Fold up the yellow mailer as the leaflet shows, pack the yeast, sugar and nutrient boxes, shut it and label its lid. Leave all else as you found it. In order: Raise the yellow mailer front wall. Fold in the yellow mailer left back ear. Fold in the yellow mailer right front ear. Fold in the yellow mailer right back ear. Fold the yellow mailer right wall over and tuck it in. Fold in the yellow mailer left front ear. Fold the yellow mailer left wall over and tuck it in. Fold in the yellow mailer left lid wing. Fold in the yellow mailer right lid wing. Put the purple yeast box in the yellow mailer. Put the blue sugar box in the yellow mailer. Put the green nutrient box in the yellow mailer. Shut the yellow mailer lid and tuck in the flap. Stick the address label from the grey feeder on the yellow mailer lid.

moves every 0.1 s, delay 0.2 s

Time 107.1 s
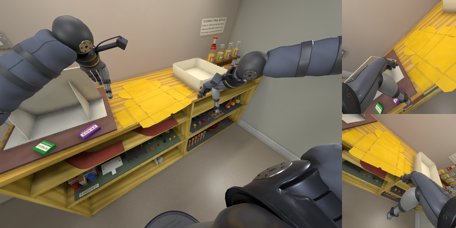C544 R539580349500600500457500590096t515488623i521606624m504606625r487607622l472604602e610506279 L436563351500600500543500410096t515512623i521394624m504394625r487393622l472396602e397545272 E474543

hold
R500498500 L500498500
R500493500e500493500 L500493500e500494500
R500487500e500486500 L500487500e500487500
R500481500e500481500 L500481499e500481500
R500476499e500480499 L500476499e500478500
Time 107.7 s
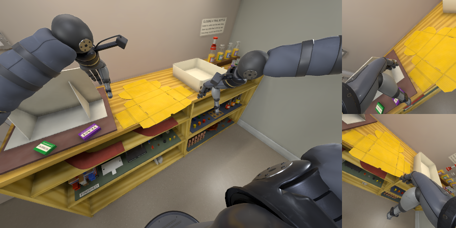C544 R539580349500600500457500590096t515488623i521606624m504606625r487607622l472604602e609506279 L436562351500600500543500410096t515512623i521394624m504394625r487393622l472396602e397545272 E474543

R500473500e501478498 L500474500e501476500
R500475500e500478499 L500476500e501477500
R500478500e500479500 L500478500e500478500
R500479500e500479500 L500479500e500479500
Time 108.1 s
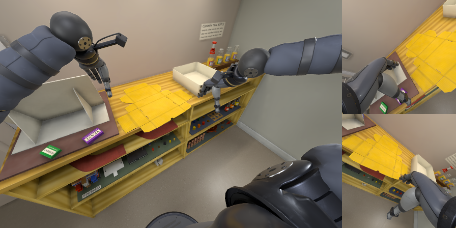C544 R539578349500600500457500590096t515488623i521606624m504606625r487607622l472604602e610507278 L436561351500600500543500410096t515512623i521394624m504394625r487393622l472396602e398545273 E474543

R500479500e500479500 L500479500e500479500
R500481499e500479500 L500480499e499480500
R500481499e500479501 L500480499e499480500
R500479500e500478501 L499479500e500479500
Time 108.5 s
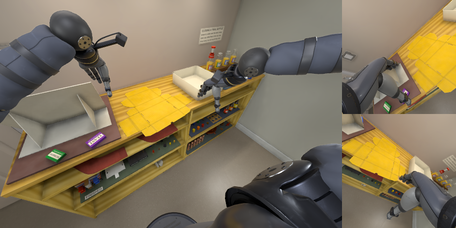C544 R539578349500600500457500590096t515488623i521606624m504606625r487607622l472604602e610506278 L436561351500600500543500410096t515512623i521394624m504394625r487393622l472396602e398544273 E474543

R500478500e500478500 L499478500e500478500
R500479500e500479500 L500479500e500479500
R500478499e500479500 L500478500e500479500
R500478500e500478500 L500479500e500478500
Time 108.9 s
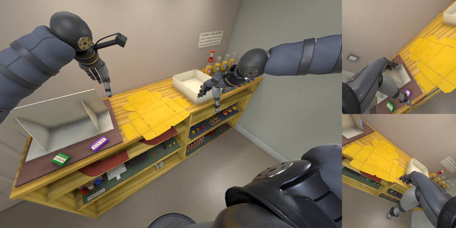C544 R540579349500600500457500590096t515488623i521606624m504606625r487607622l472604602e610507278 L436561351500600500543500410096t515512623i521394624m504394625r487393622l472396602e398545272 E474543

R500482500e499479502 L500482500e499480499
R500488500e499482503 L500488499e498485499
L500495500
hold
